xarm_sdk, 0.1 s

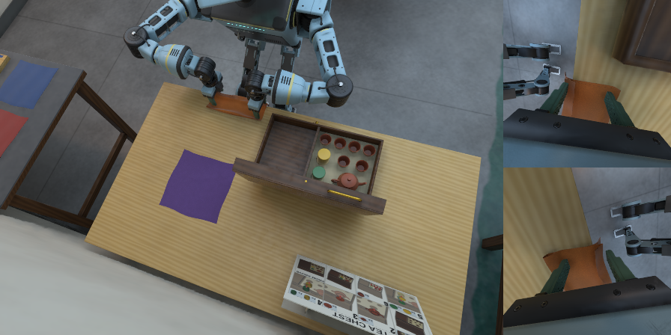R 400 -93 16, -6 0 -100, -100 5 6, 68. L 411 120 16, -5 0 -100, 100 -5 -5, 68. Base. Camera 1070 459 1222, -30 -22 -93, -33 94 -11
right.set_servo_cartesian([400.3, -93.1, 15.9, 176.8, -0.1, -92.8])
right.set_gripper_position(525)
left.set_servo_cartesian([410.9, 119.9, 15.9, -177.2, 0.4, 87.0])
left.set_gripper_position(526)
base.move(0.0, 0.0, 0.0)

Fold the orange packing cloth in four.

right.set_servo_cartesian([390.1, -93.8, 13.8, 175.0, 0.1, -92.8])
right.set_gripper_position(524)
left.set_servo_cartesian([400.6, 120.8, 13.9, -175.5, 0.8, 87.0])
left.set_gripper_position(525)
